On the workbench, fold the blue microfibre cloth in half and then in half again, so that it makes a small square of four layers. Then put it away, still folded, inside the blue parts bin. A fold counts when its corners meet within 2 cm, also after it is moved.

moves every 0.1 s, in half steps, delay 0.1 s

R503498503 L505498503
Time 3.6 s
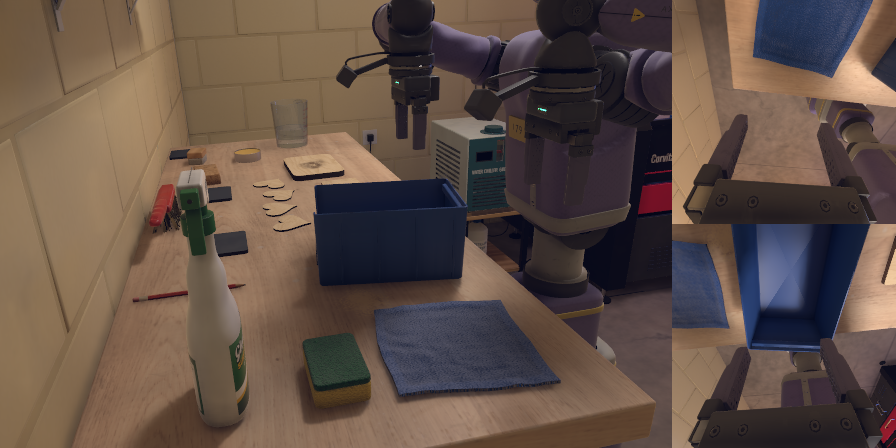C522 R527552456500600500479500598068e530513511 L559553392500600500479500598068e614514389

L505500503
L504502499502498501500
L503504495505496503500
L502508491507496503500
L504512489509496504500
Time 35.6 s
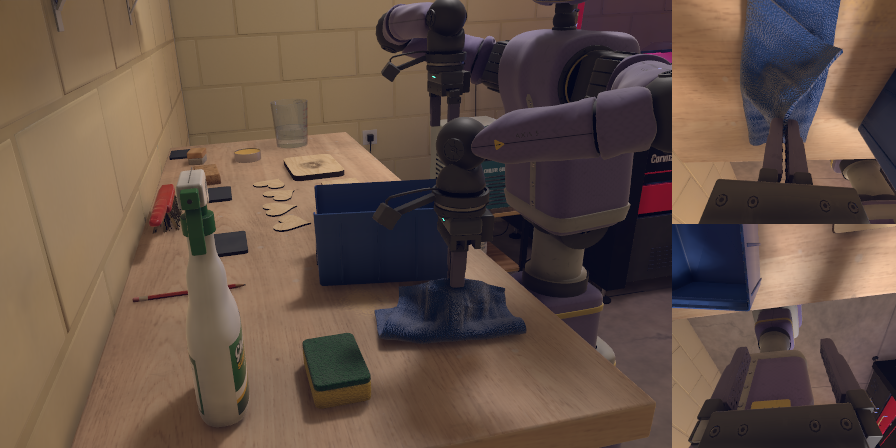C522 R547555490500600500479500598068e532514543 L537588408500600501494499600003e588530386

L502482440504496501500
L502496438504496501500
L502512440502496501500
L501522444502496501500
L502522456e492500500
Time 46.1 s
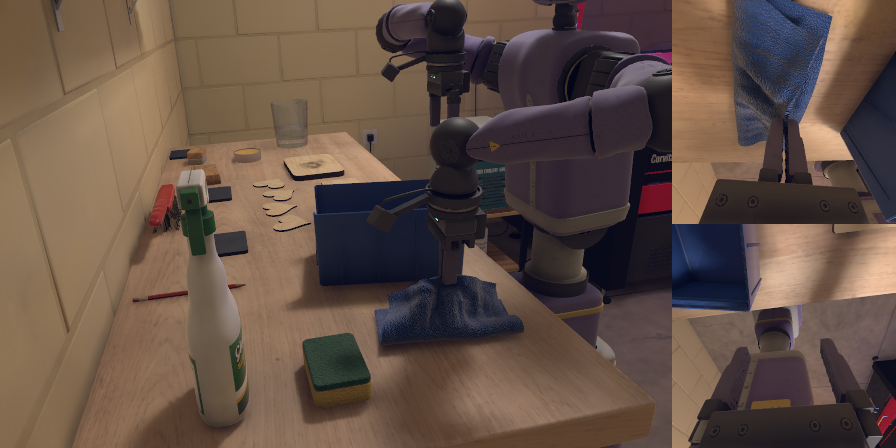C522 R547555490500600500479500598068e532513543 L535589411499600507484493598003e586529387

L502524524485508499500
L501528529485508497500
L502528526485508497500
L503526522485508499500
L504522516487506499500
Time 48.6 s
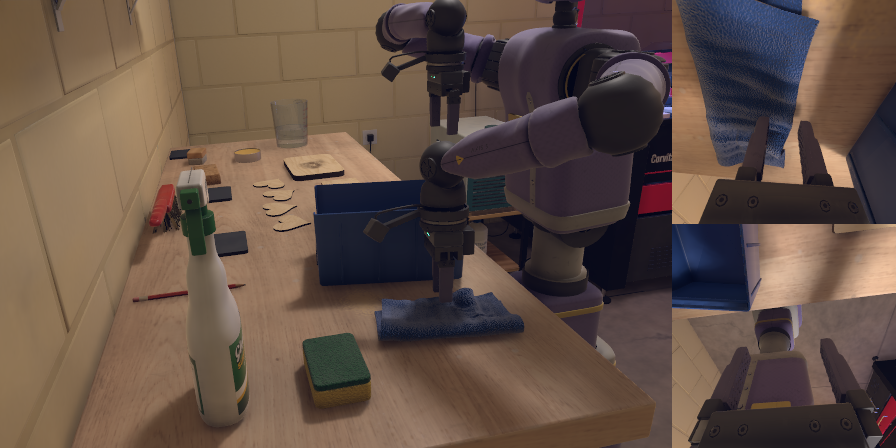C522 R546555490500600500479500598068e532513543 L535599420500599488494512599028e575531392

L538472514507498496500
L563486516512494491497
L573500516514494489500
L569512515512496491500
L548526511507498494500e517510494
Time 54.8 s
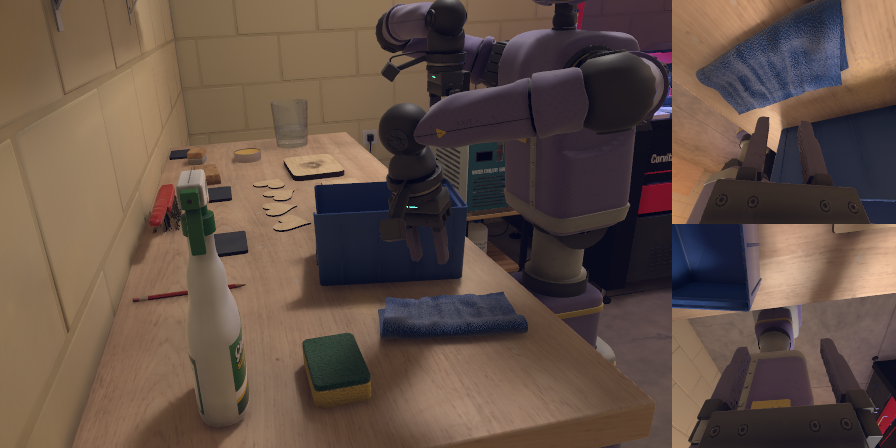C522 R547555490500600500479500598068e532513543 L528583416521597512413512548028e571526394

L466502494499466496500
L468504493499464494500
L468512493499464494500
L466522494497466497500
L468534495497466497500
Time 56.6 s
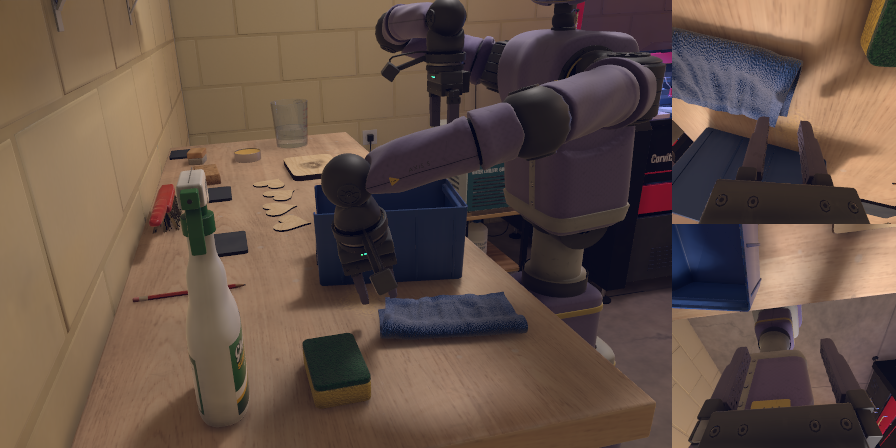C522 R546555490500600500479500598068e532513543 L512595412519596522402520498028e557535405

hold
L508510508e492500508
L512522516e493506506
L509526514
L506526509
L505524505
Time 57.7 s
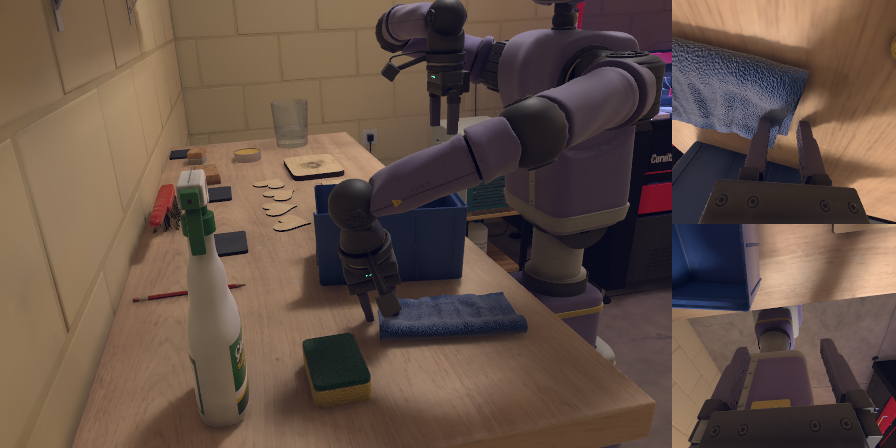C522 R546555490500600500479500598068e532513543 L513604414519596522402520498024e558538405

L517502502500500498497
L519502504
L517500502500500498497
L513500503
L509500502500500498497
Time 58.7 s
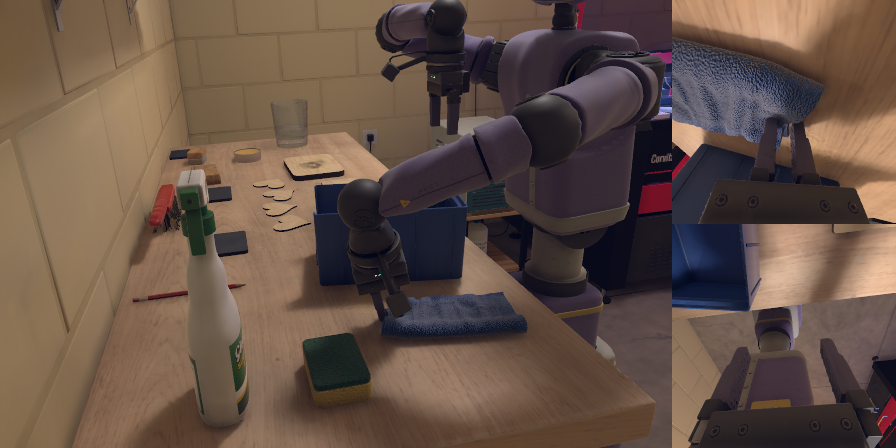C522 R547555490500600500479500598068e532513543 L516604414519596521402520498011e559537403

L502500501500500500497
hold
L502500501500500500497
hold
hold
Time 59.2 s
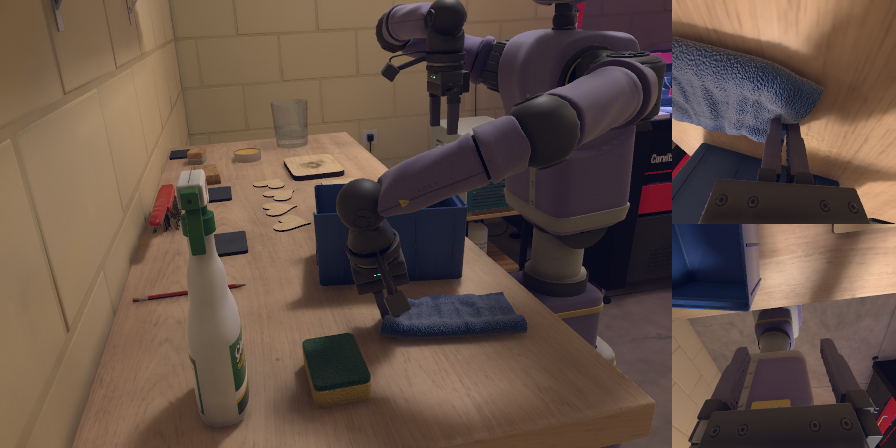C522 R546555490500600500479500598068e532513543 L516604414520596522402521498005e559538403

hold
hold
L509486502500500502507
L515470503
L525454502
L535442502500500502500
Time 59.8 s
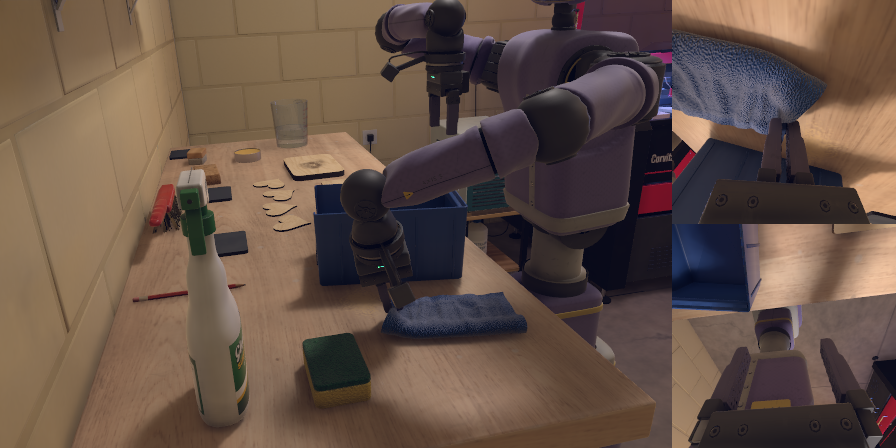C522 R546555490500600500479500598068e532513543 L518598414519596522402520498005e563534399

L546444504499500504500
Re499504502 L556454503499500506500e554468467
L563462504500500508500
L561466504500500510500
L548474503
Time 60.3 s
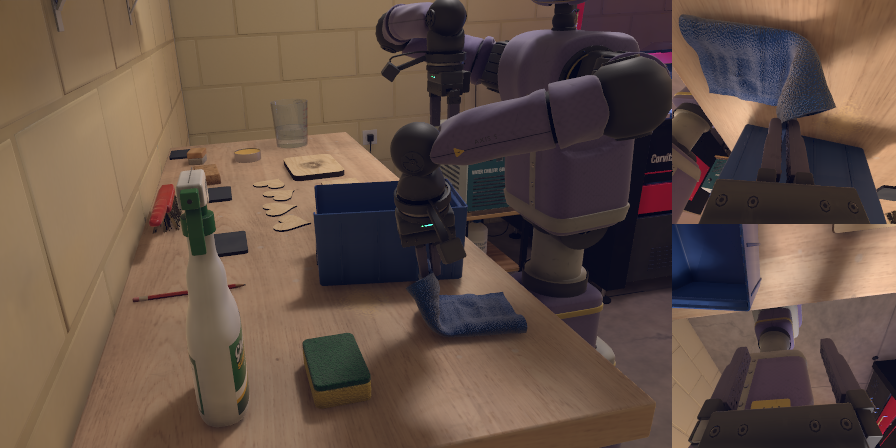C522 R547555490500600500479500598068e532513543 L532586415511597521401512498005e580526389

L533482502501500504500
L517490504
hold
hold
hold
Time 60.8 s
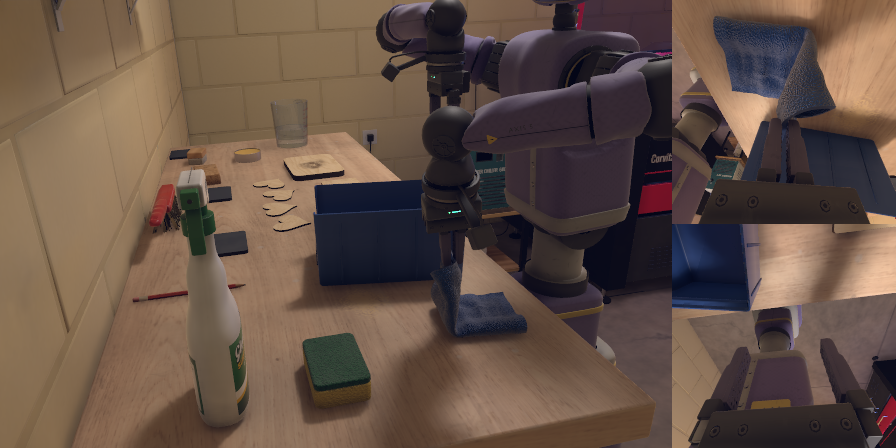C522 R546555490500600500479500598068e532514543 L537584415510597522401510498005e585526388

hold
hold
L517506504499500506500
L536516504498500511500
L553528506499500513500
L561538508499500513500
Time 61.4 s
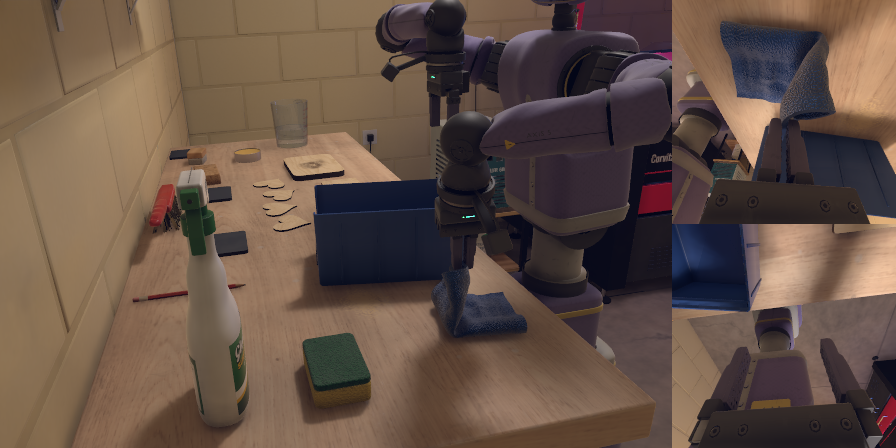C522 R547555490500600500479500598068e532513543 L543588415503598521400504498005e594529385

L557540507500500508500
L546538506
L534532504
L525524502500500500513
L515510503
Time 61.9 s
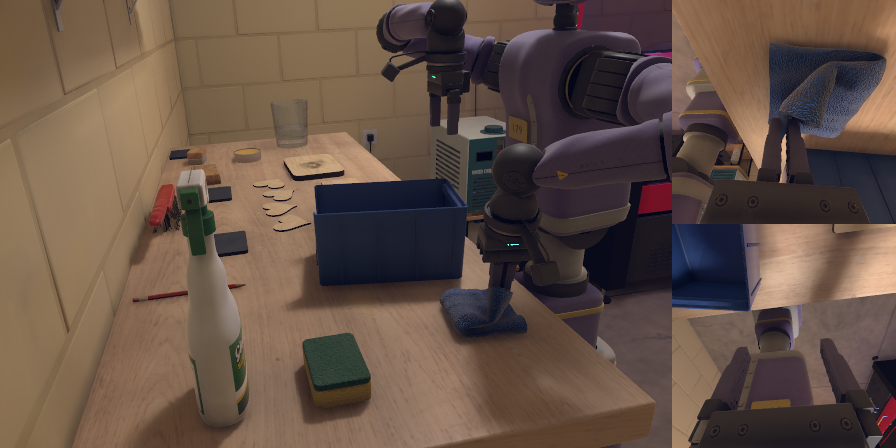C522 R546555490500600500479500598068e532514543 L555598416499598521400500498008e605534385

L507502503
hold
L500498502500500500510
hold
L502498501
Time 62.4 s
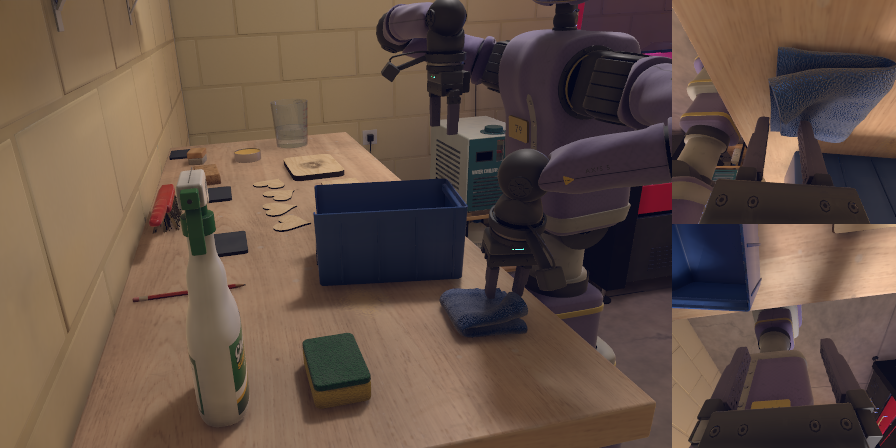C522 R546555490500600500479500598068e532514543 L555598416499598522400500498028e605534385

hold
hold
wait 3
L499498502
hold
hold
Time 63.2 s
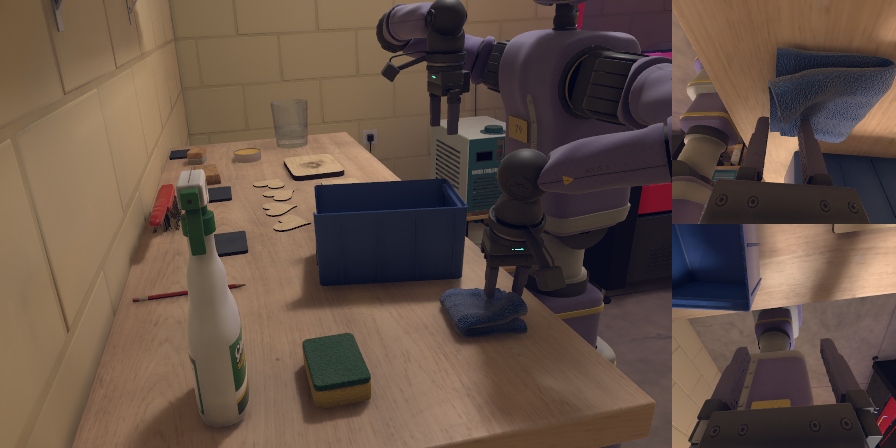C522 R547555490500600500479500598068e532514543 L555598416499598521400500498028e605534385

L502500501
hold
L502496501
L503480503
L503462503498504500500
L502454500498516500500
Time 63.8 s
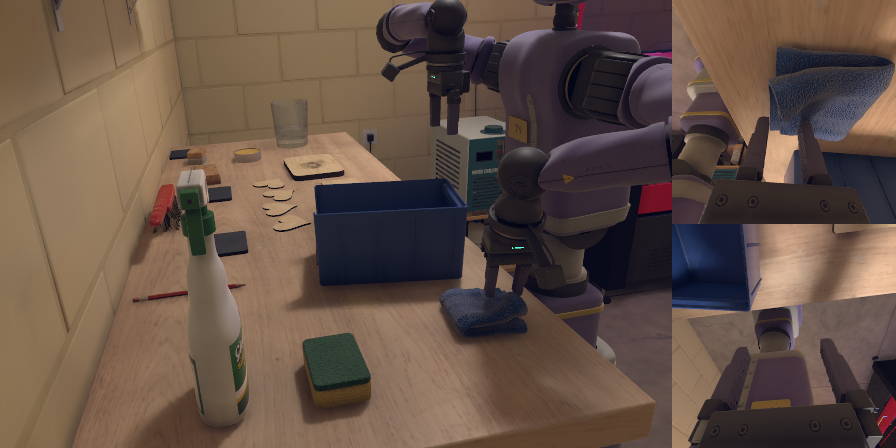C522 R547555490500600500479500598068e532514543 L555595416499598521400499498028e606534385

L498456499497526503532
L494464499497532503500
L494474499497536503500
L493482497495538503500
L495486497495536505500
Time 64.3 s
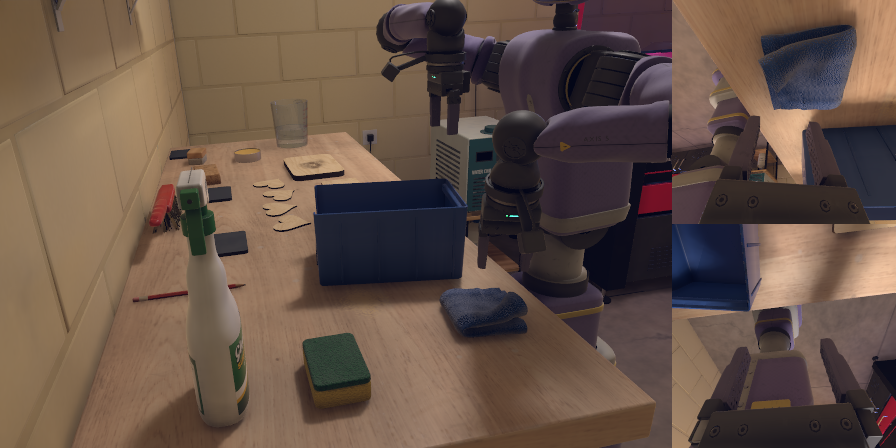C522 R546555490500600500479500598068e532514543 L554586415502598518403497525059e604532385

L495490497495536505500
L493492497495536503500
L493494497497536503500
L494496499497536503500
L496498499495536503500
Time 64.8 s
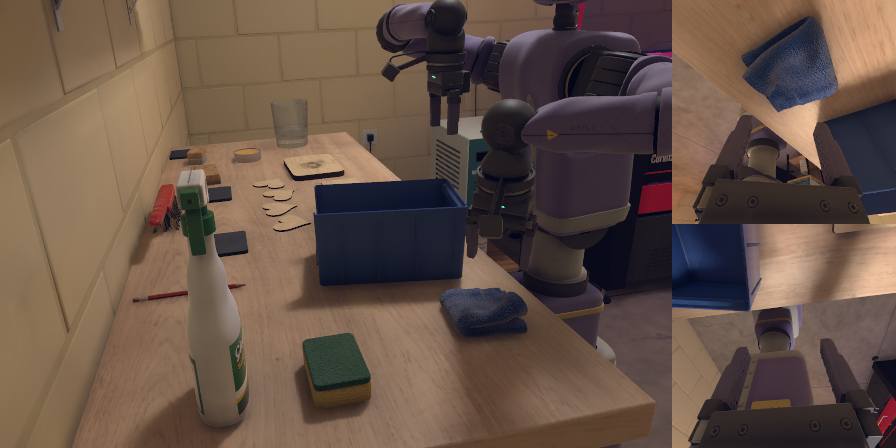C522 R546555490500600500479500598068e532514543 L551584413504599513418495557060e601531385

L495498497495536505500
L493498497495536505500
L493498497495536503500
L493500497497536503500
L494500499497536505500e488492503
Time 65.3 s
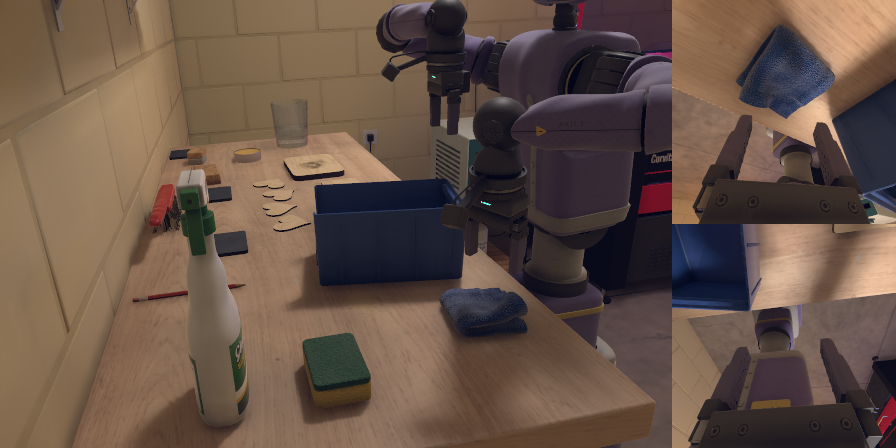C522 R547555490500600500479500598068e532514543 L549584412504600508443496582060e598531385

L494502499495536505500
L493506497495534503500
L495510497495534503500
L493514497497536505500
L493522497497534505500
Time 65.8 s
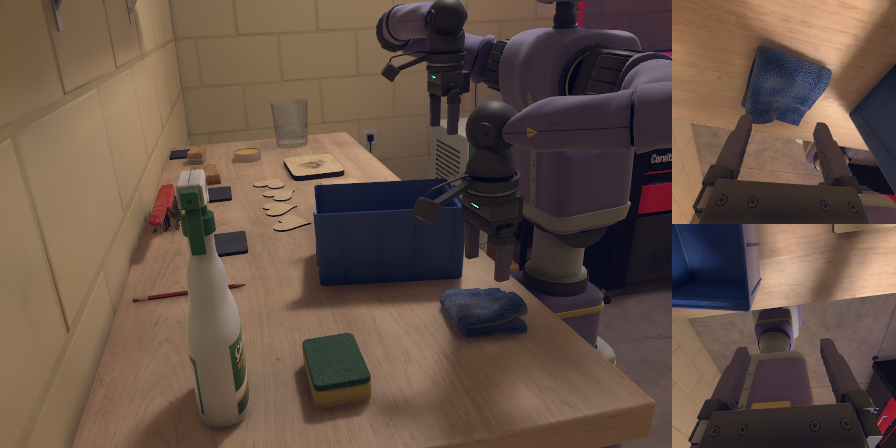C522 R547555490500600500479500598068e532513543 L547585411502600503471497596060e596530385

L496530499495532503500
L498526500497524503500
L498518500499516502500
L500508502
hold
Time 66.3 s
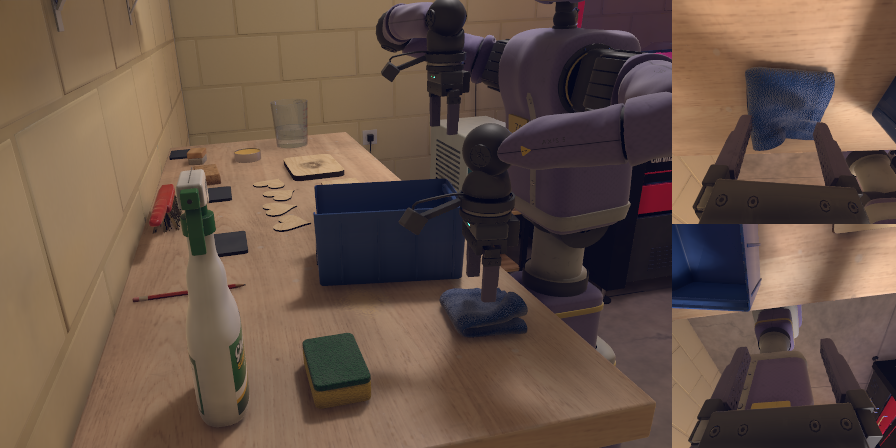C522 R547555490500600500479500598068e532513543 L545593410500600501497499600060e594531385

hold
hold
L507512504
L512526507
L510530508
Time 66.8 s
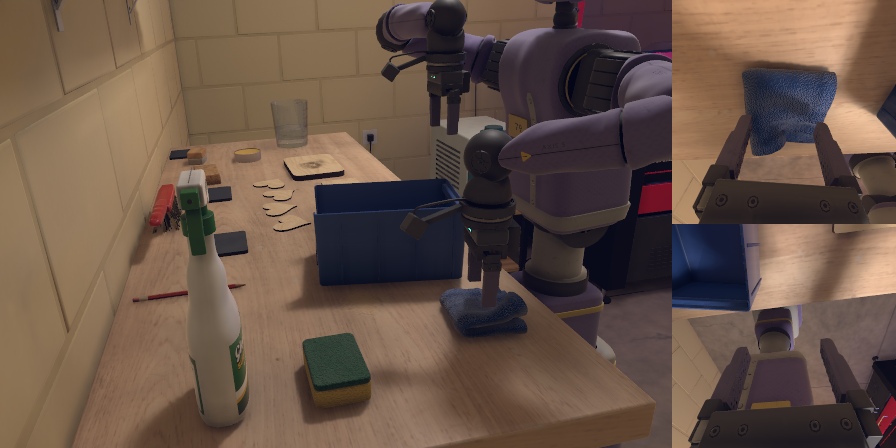C522 R547555490500600500479500598068e532513543 L546595411500600501497499600060e594532385

L506530507
L505528503e484500502
L502522501
L502512501
hold
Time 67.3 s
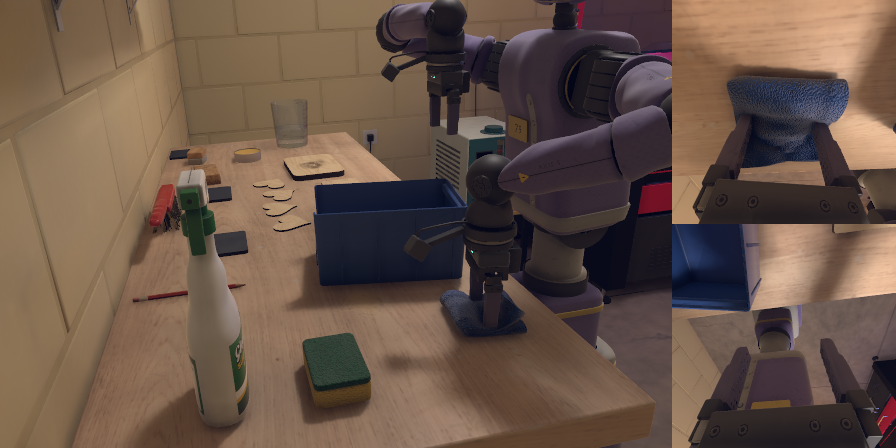C522 R547555490500600500479500598068e532513543 L547602411500600500497500600060e593533385

hold
L503502503500500500497
hold
L502504501
L502504501500500500497
hold
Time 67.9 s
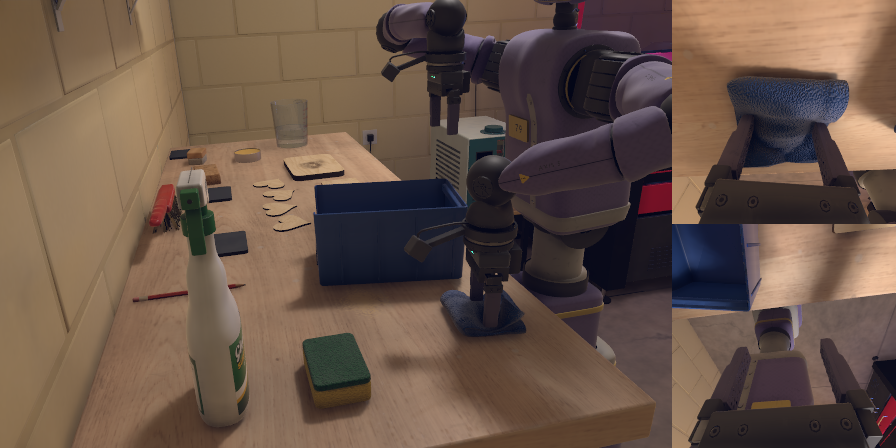C522 R547555490500600500479500598068e532513543 L547602411499600500497500600056e593533385

L502502501500500500497
hold
L502502501500500498497
hold
L502502501500500500500
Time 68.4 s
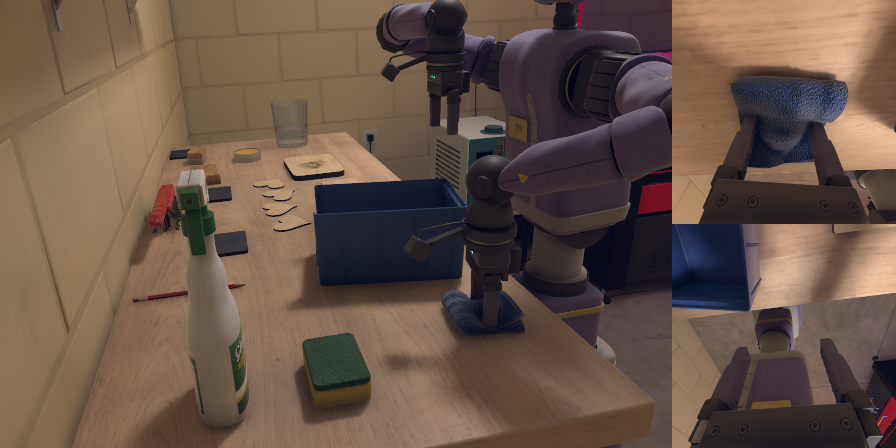C522 R547555490500600500479500598068e532513543 L547602411500600500497500600051e593533385

L502502501500500500497
hold
L503504503500500500497
hold
L502502501500500500497
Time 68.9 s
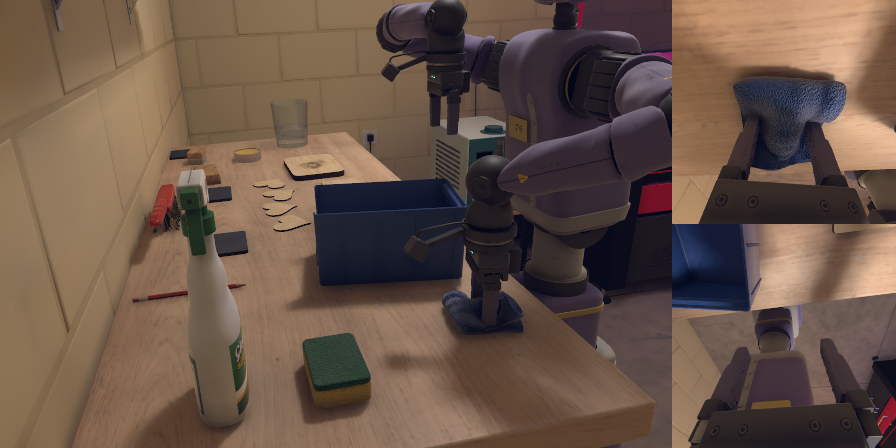C522 R547555490500600500479500598068e532513543 L547602411500600500498500600046e592533385

hold
L502502501500500500497
hold
L502502501500500500497
hold
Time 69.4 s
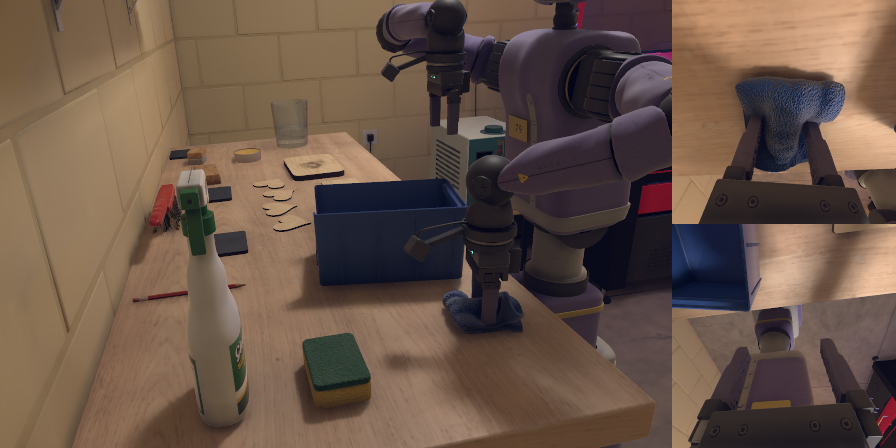C522 R547555490500600500479500598068e532513543 L547602411500600500498500600039e592533385

L502502501500500500497
hold
L502502501500500500497
hold
L502502501500498500497
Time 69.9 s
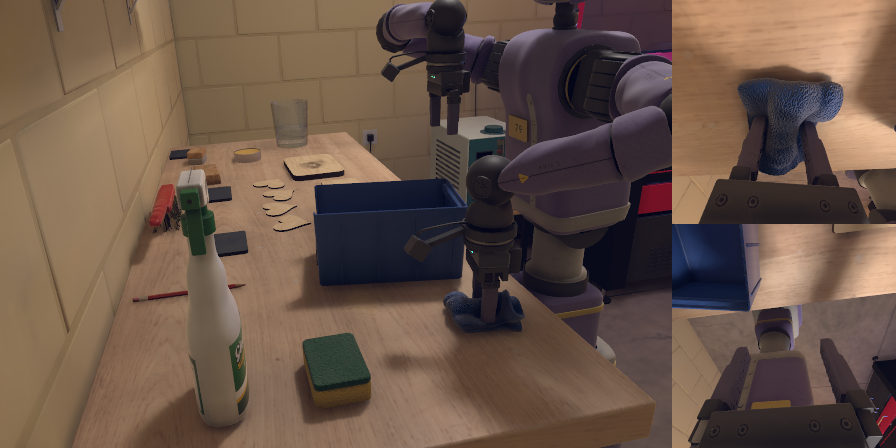C522 R547555490500600500479500598068e532513543 L547602411500600500498500600035e593533385

hold
L502504501500500500497
hold
L502502501500500500497
hold
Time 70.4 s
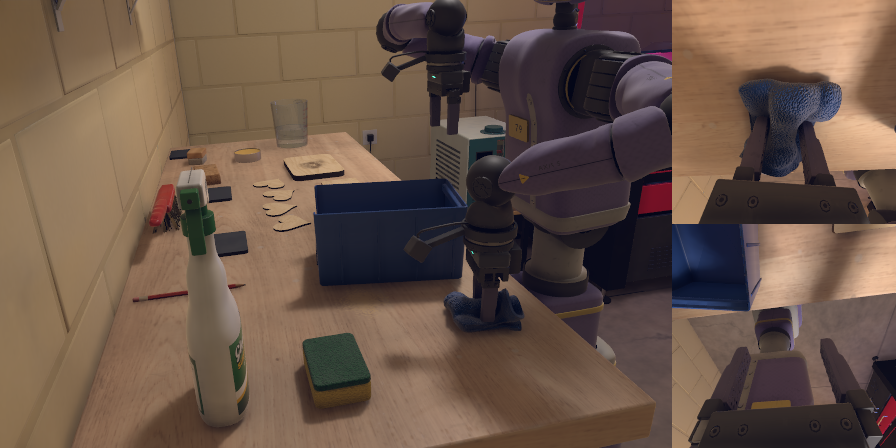C522 R547555490500600500479500598068e532513543 L547602411500600500497500600029e593533385

L501502504500500500497
hold
L502502501500500500497
hold
hold
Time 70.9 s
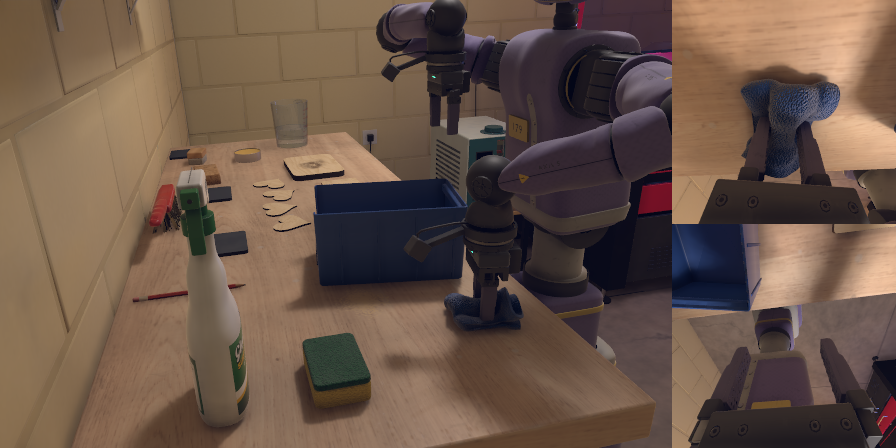C522 R547555490500600500479500598068e532513543 L547602411500600500497500600026e593533385

hold
hold
L502498501
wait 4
L502500501500500500497
hold
hold
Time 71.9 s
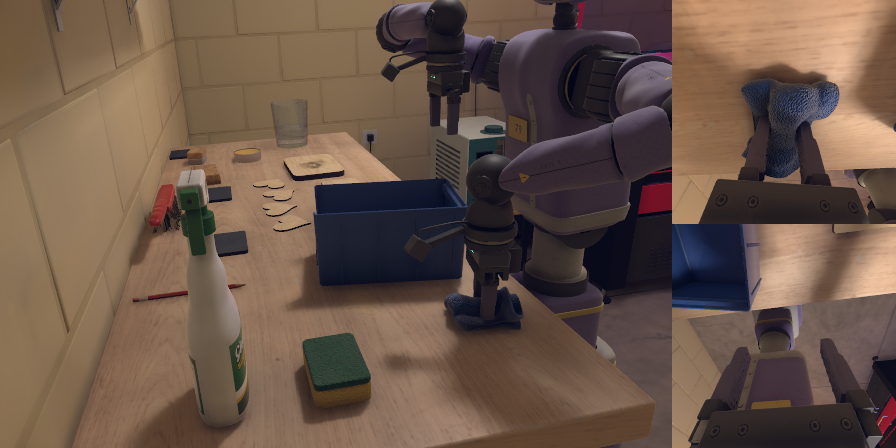C522 R547555490500600500479500598068e532513543 L547602411500600501498499600025e593533385

L501500504500500500497
hold
L502500501500500500497
hold
L500500502500500500497
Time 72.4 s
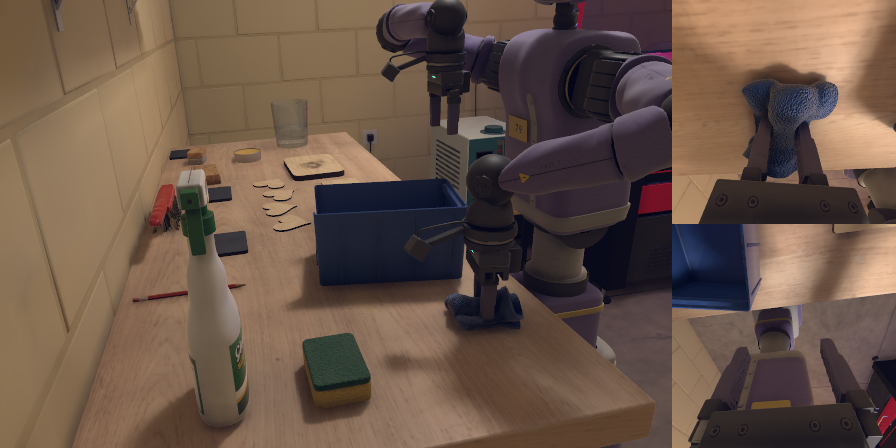C522 R547555490500600500479500598068e532513543 L547602411500600501498499600022e593533385

hold
L503488503500500500497
L503472503
L503458503498500500497
L502446501
L503450503500500500497
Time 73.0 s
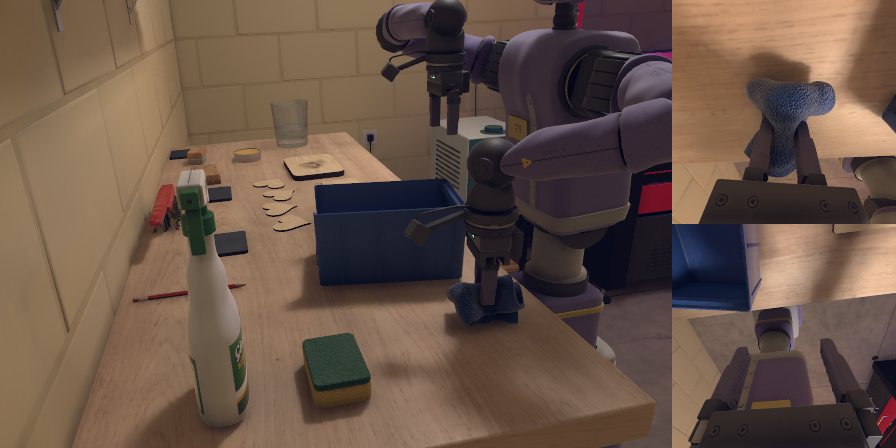C522 R546555490500600500479500598068e532513543 L547595411500600500498500600020e594532385

L503460503
L502476501
hold
hold
L496484511
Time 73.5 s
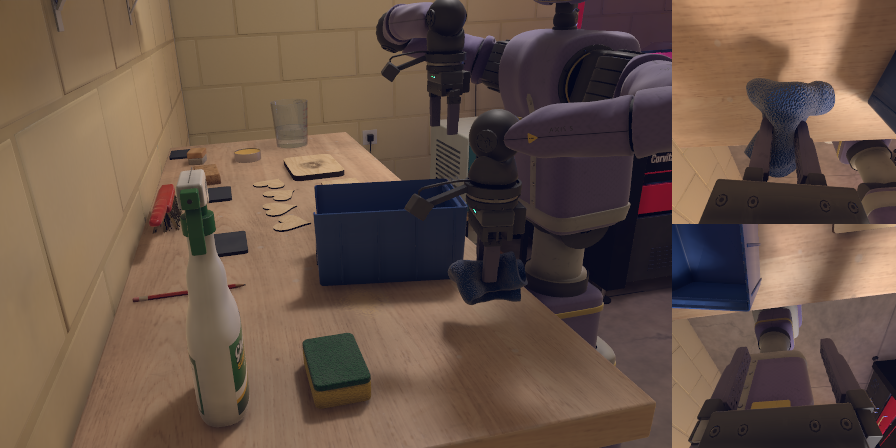C522 R546555490500600500479500598068e532513543 L548588411500600500498500600020e596530385

L490466519
L484448526
L479434534
L478428536
L476428538e453458519
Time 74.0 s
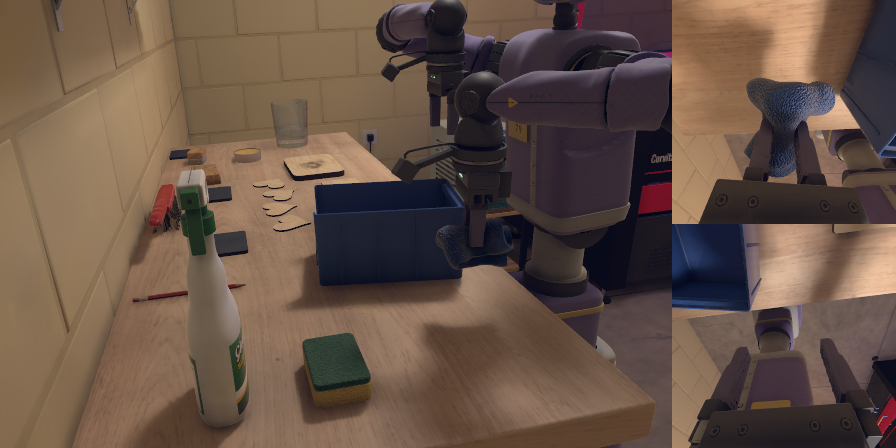C522 R546555490500600500479500598068e532513543 L543575417500600500498500600020e591526386

L470438546
L462454556
L455474564
L452490569
L453498571
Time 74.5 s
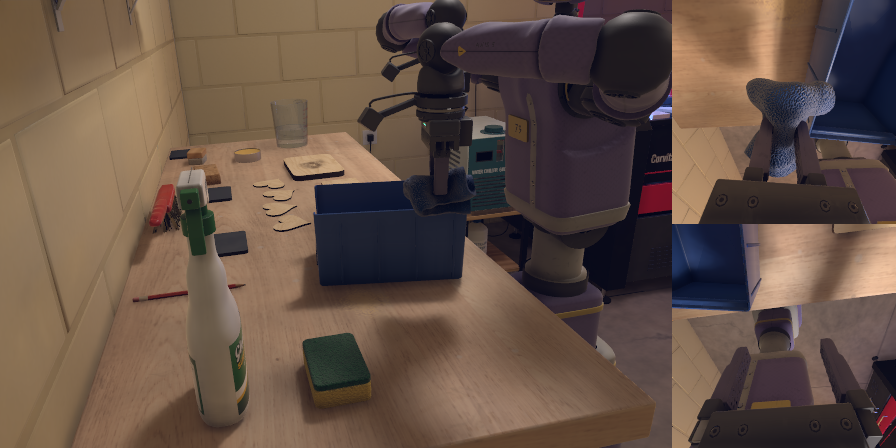C522 R546555490500600500479500598068e532513543 L533563431500600500498500600020e577516393

L453500571
L451500571e436490560
L451502571500498500500e443492563
L452508569e446500566
L455518564
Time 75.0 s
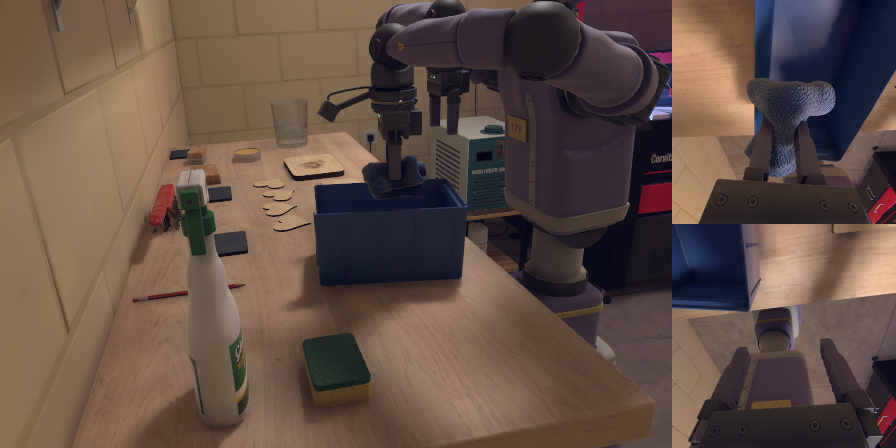C522 R546555490500600500479500598068e532513543 L518564453501600499497501600020e556513412

L471544542
L486570520
L497582505502500501497
L502584500
L503584497500500502500
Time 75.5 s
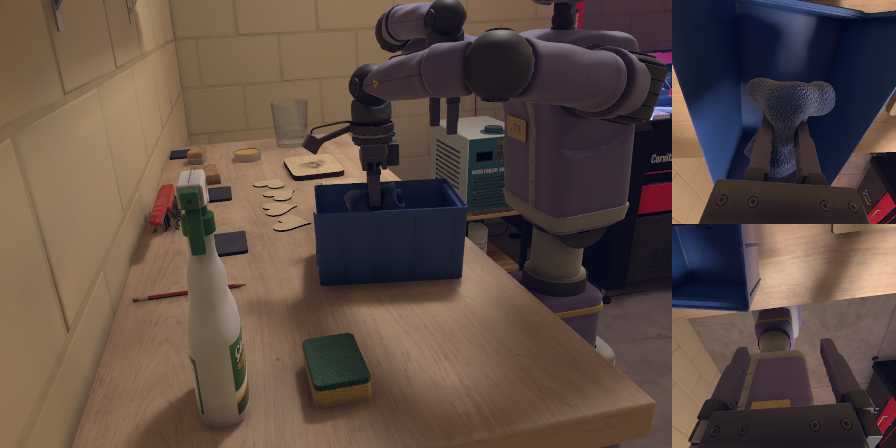C522 R546555490500600500479500598068e532513543 L513580459501600500497500600020e550520418

L504580499e488538511
L504564499
L502548500
L502536500
L504526499500500500514
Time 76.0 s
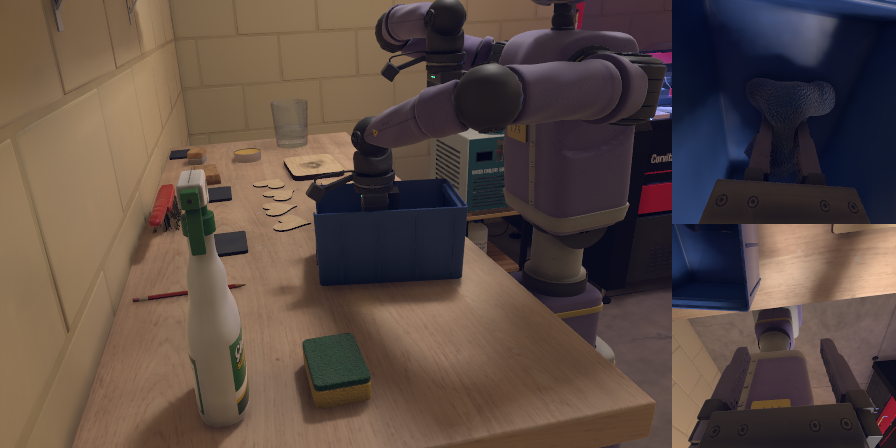C522 R546555490500600500479500598068e532513543 L513598459500600500497500600020e548530419

L504514499
hold
hold
L504502499500500500509
hold
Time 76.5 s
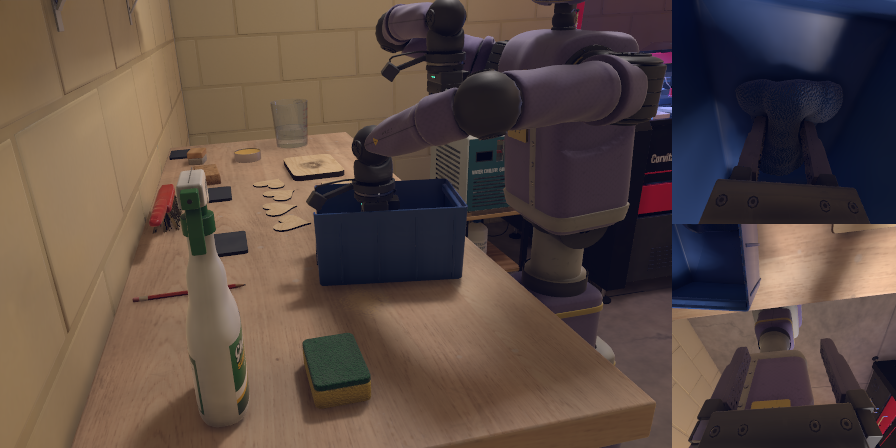C522 R546555490500600500479500598068e532513543 L513601459500600500497500600040e548532420

L504500499500500500509
hold
L504500499500500500509
hold
hold
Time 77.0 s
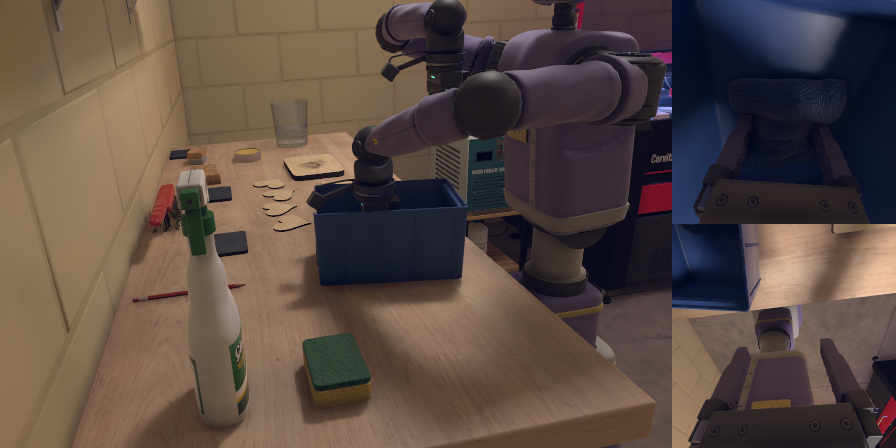C522 R546555490500600500479500598068e532513543 L513601459500600500497500600060e548532419

hold
L502484501
L502464501
L504440499
L504420499
L504408499
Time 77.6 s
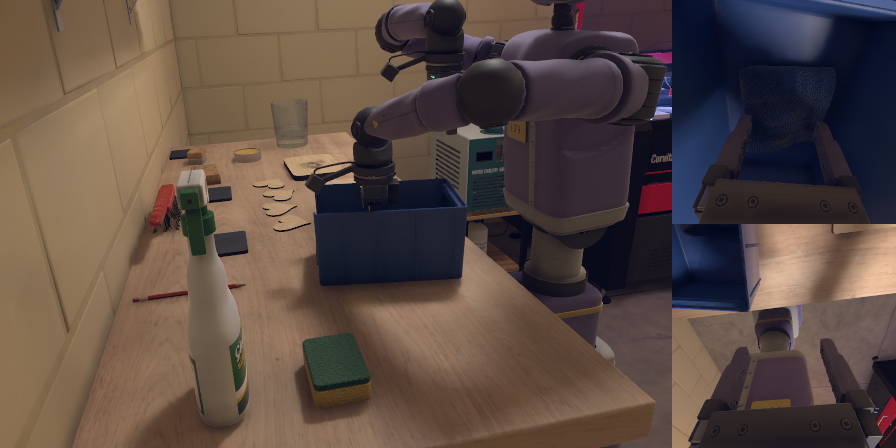C522 R546555490500600500479500598068e532513543 L513589459500600500497500600060e549526418

L504404501e509450502
L502408501
L502416501
L504436499
L504458499
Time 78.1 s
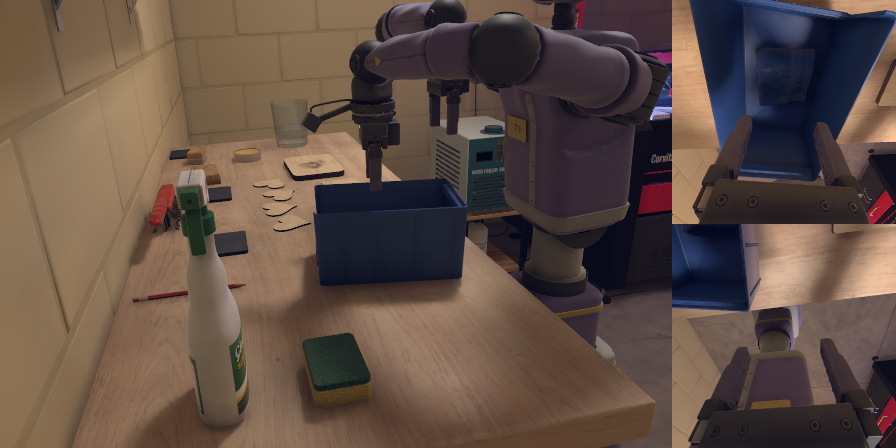C522 R546555490500600500479500598068e532513543 L513566459500600500497500600060e552515418

L502478500
hold
hold
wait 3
L505500497
hold
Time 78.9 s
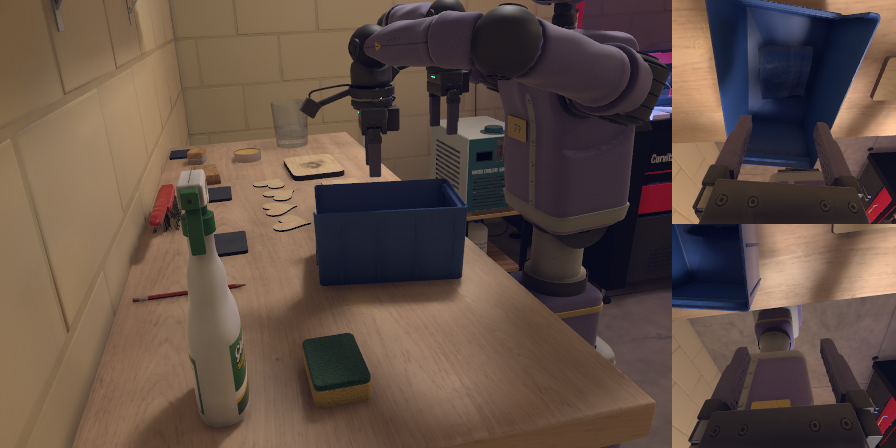C522 R546555490500600500479500598068e532513543 L513563458500600500497500600060e552514418

hold
hold
hold
hold
hold
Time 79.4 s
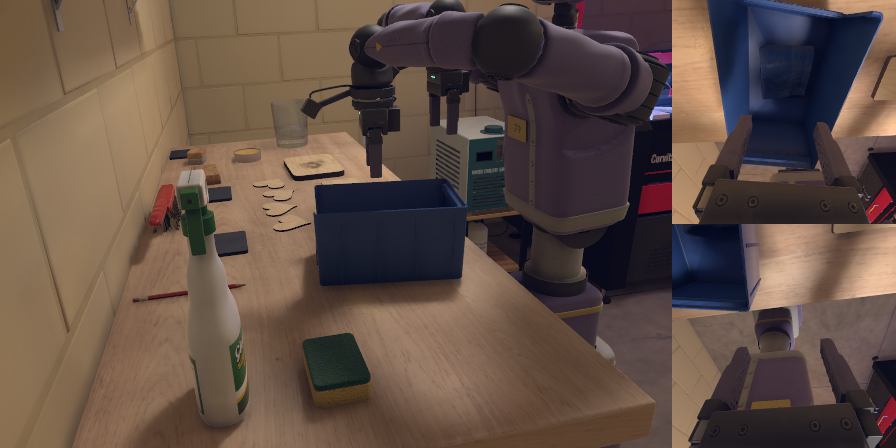C522 R546555490500600500479500598068e532513543 L513563458500600500497500600060e552514418

hold
hold
hold
hold
hold
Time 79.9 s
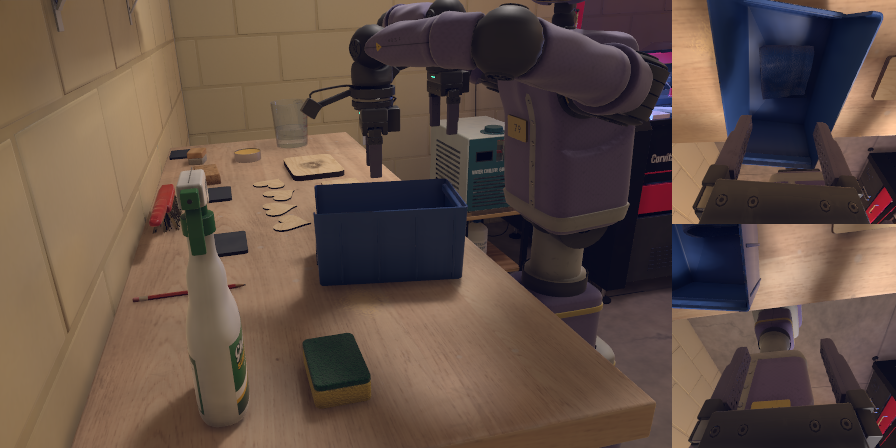C522 R546555490500600500479500598068e532513543 L513563458500600500497500600060e552514418

done
